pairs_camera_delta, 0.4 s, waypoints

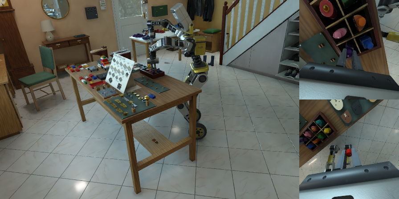R 25 -625 2405, 8 89 45, -16 -44 89, 16. L 42 -300 2207, 8 89 45, 99 -2 -13, 17. Base. Camera 1609, -8 -89 -45

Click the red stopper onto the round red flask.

R: position x=+0 y=+1 z=+0 rotation rx=-0.3 ry=+0.2 rz=-0.2 grip=-16 | L: position x=+0 y=+1 z=+0 grip=+17 | base forward=+0 left=+0 turn_left=+0.0
